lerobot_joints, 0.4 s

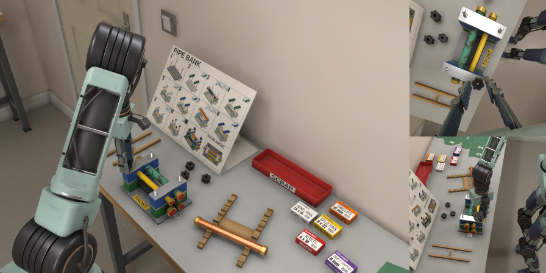R joints -11 37 35 104 -28 48 -61, 413 297 125, -1 0 -100, -86 -51 1, 38. Torso joints 426. Base. Camera -139 -493 974, 59 51 -63, 66 -75 0
{"j1.pos": -10.6, "j2.pos": 37.4, "j3.pos": 35.4, "j4.pos": 104.4, "j5.pos": -28.1, "j6.pos": 47.7, "j7.pos": -60.6, "grip.pos": 27, "t1.pos": 426.2, "forward.pos": 0.0, "left.pos": 0.0, "turn_left.pos": 0.0}

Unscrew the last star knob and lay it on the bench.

{"j1.pos": -19.3, "j2.pos": 34.5, "j3.pos": 23.8, "j4.pos": 104.4, "j5.pos": -18.7, "j6.pos": 45.5, "j7.pos": -15.6, "grip.pos": 27, "t1.pos": 426.1, "forward.pos": 0.0, "left.pos": 0.2, "turn_left.pos": 0.0}
